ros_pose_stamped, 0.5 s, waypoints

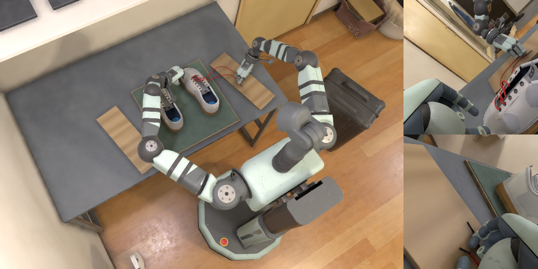R 531 -239 767, 0 0 -100, -33 94 0, 7, tips 14 25 90, 15 53 91, 5 36 62, -8 34 56. L 607 71 920, 8 -28 -96, -33 90 -29, 9, tips 12 -24 105, 13 -55 106, 5 -36 62, -8 -34 55. Base. Camera -35 455 2260, 26 -23 -94, -52 -85 6
right_pose: {position: {x: 0.5314, y: -0.2386, z: 0.7667}, orientation: {x: -0.168, y: 0.986, z: -0.001, w: 0.000}}
right_gripper: {position: 0.0074}
right_thumb: {thumb_x: 0.0145, thumb_y: 0.0246, thumb_z: 0.0899}
right_index: {index_x: 0.0150, index_y: 0.0529, index_z: 0.0907}
right_middle: {middle_x: 0.0053, middle_y: 0.0362, middle_z: 0.0625}
right_ring: {ring_x: -0.0083, ring_y: 0.0336, ring_z: 0.0556}
left_pose: {position: {x: 0.6069, y: 0.0710, z: 0.9202}, orientation: {x: -0.173, y: 0.974, z: -0.147, w: 0.013}}
left_gripper: {position: 0.0094}
left_thumb: {thumb_x: 0.0123, thumb_y: -0.0236, thumb_z: 0.1046}
left_index: {index_x: 0.0128, index_y: -0.0548, index_z: 0.1057}
left_middle: {middle_x: 0.0051, middle_y: -0.0364, middle_z: 0.0623}
left_ring: {ring_x: -0.0084, ring_y: -0.0335, ring_z: 0.0553}
base: {forward: 0.0000, left: 0.0000, turn_left: 0.000}

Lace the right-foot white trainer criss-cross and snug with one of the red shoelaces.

right_pose: {position: {x: 0.5316, y: -0.2394, z: 0.7637}, orientation: {x: -0.167, y: 0.986, z: -0.002, w: 0.000}}
right_gripper: {position: 0.0005}
right_thumb: {thumb_x: 0.0144, thumb_y: 0.0288, thumb_z: 0.0907}
right_index: {index_x: 0.0149, index_y: 0.0480, index_z: 0.0917}
right_middle: {middle_x: 0.0052, middle_y: 0.0363, middle_z: 0.0626}
right_ring: {ring_x: -0.0083, ring_y: 0.0338, ring_z: 0.0551}
left_pose: {position: {x: 0.6074, y: 0.0709, z: 0.9200}, orientation: {x: -0.173, y: 0.974, z: -0.146, w: 0.012}}
left_gripper: {position: 0.0092}
left_thumb: {thumb_x: 0.0121, thumb_y: -0.0240, thumb_z: 0.1039}
left_index: {index_x: 0.0127, index_y: -0.0546, index_z: 0.1057}
left_ring: {ring_x: -0.0085, ring_y: -0.0338, ring_z: 0.0547}
base: {forward: -0.0001, left: 0.0000, turn_left: 0.000}
